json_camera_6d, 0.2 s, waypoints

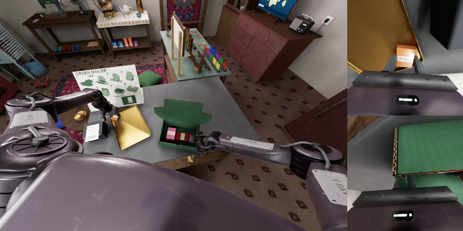R 161 138 783, 10 -1 100, -99 -14 9, 9. L -441 6 881, 0 41 91, -100 0 1, 44. Base. Head 20 56. Camera 1537, 0 -56 -83
{"right": {"position": [0.161, 0.138, 0.783], "rotation": [-0.135, 0.991, 0.024, -0.986, -0.136, 0.094], "gripper": 0.009}, "left": {"position": [-0.441, 0.006, 0.881], "rotation": [-0.005, 0.913, -0.408, -1.000, -0.002, 0.006], "gripper": 0.044}, "base": [0.000, 0.000, 0.000], "head": [0.347, 0.976]}

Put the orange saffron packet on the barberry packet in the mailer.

{"right": {"position": [0.162, 0.138, 0.783], "rotation": [-0.136, 0.990, 0.031, -0.986, -0.138, 0.094], "gripper": 0.000}, "left": {"position": [-0.431, -0.017, 0.848], "rotation": [-0.013, 0.916, -0.400, -1.000, -0.011, 0.007], "gripper": 0.042}, "base": [0.000, 0.000, 0.000], "head": [0.329, 0.974]}
